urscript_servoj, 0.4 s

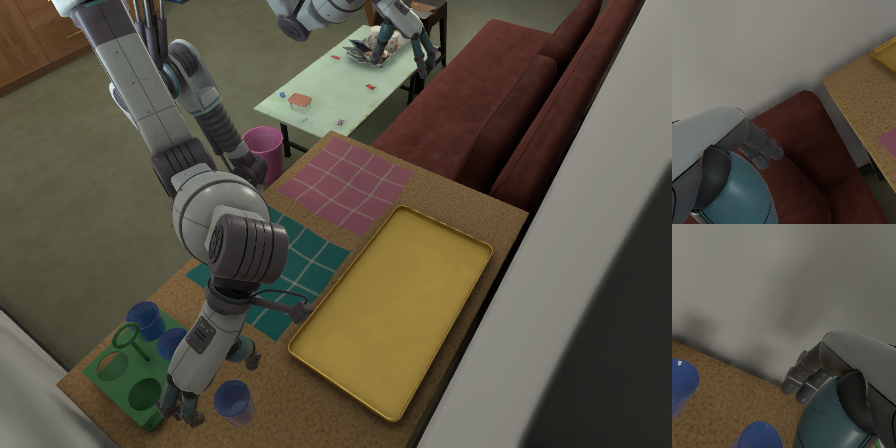R joints 46 13 27 87 -41 -105 61, 627 -657 150, 0 0 -100, -30 -96 0, 87, tips 22 4 154, 30 111 155, 6 111 154. L joints 22 28 -7 134 20 -97 24, 550 241 197, 0 0 -100, -100 0 0, 119, tips 21 14 152, 30 -130 154, 6 -130 154. Torso joints 525. Base. Camera 898 -771 811, -31 56 -77, 89 46 -2
servoj([0.8009, 0.2192, 0.4750, 1.5203, -0.7153, -1.8304, 1.0709]) # right
rq_move(70) # right
set_thumb([0.022, 0.004, 0.154]) # right
set_index([0.030, 0.111, 0.155]) # right
set_middle([0.006, 0.111, 0.154]) # right
servoj([0.3904, 0.4927, -0.1305, 2.3308, 0.3452, -1.6863, 0.4247]) # left
rq_move(0) # left
set_thumb([0.021, 0.014, 0.152]) # left
set_index([0.030, -0.130, 0.154]) # left
set_middle([0.006, -0.130, 0.154]) # left
set_torso([0.525])
set_base([0.000, 0.000, 0.0000])

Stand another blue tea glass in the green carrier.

servoj([0.7729, 0.2003, 0.4862, 1.4833, -0.7097, -1.7741, 1.1140]) # right
rq_move(83) # right
set_thumb([0.022, 0.008, 0.154]) # right
set_index([0.030, 0.109, 0.155]) # right
set_middle([0.006, 0.109, 0.154]) # right
